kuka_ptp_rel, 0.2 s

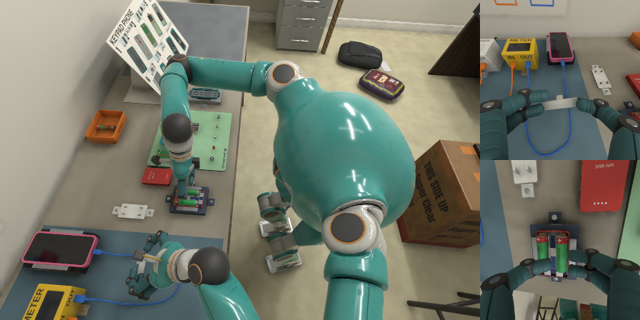R joints 106 53 -58 121 -92 92 14, 432 -36 50, 7 17 -98, -23 -96 -18, 20, tips 0 -20 129, 12 18 130, -12 18 130. L joints 90 86 -49 135 -123 61 -32, 547 166 113, 69 -31 -65, -41 -91 1, 39, tips 0 31 131, 12 -22 130, -12 -29 131. Torso joints 338. Base. Camera 362 322 725, -14 -53 -84, -98 21 3

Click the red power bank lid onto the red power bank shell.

R: PTP_REL {A1 0.34, A2 2.04, A3 1.63, A4 2.31, A5 -0.26, A6 -0.48, A7 -4.78}
R: GRIP(52.9)
R: SET_thumb({thumb_x 0.0, thumb_y -13.6, thumb_z 6.1})
R: SET_index({index_x 0.0, index_y 16.5, index_z 10.0})
R: SET_middle({middle_x 0.0, middle_y 16.5, middle_z 9.5})
L: GRIP(23.9)
